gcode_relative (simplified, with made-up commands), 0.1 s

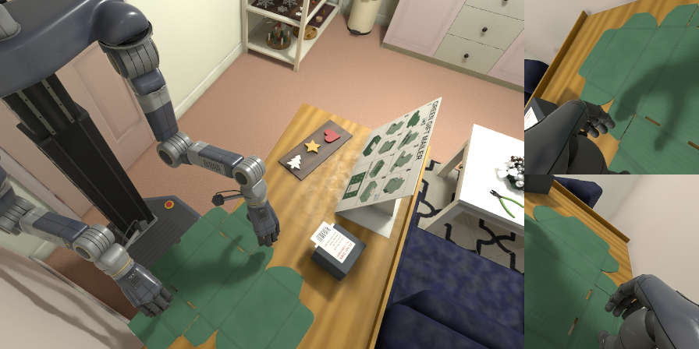R 433 -147 54, 22 -1 -98, 98 -2 22, 27, tips 15 27 123, 21 68 125, 4 70 125, -12 71 122, -28 74 109. L 523 162 57, -15 10 -98, -88 44 18, 62, tips 15 -8 124, 21 -86 125, 4 -85 125, -12 -86 122, -28 -88 109. Base. Camera 727 -129 933, -30 45 -84, 80 61 3

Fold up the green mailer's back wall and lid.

T1 G91 G1 X-10.5 Y7.3 Z-0.5 A-0.1 B-3.3 C0.0 S31.9
T1 M100 (thumb) 0.1 -4.8 1.4
T1 M100 (index) -0.1 2.7 1.0
T1 M100 (middle) 0.0 2.7 1.1
T2 G91 G1 X2.8 Y-3.0 Z0.2 A0.3 B0.3 C-4.1 S62.4
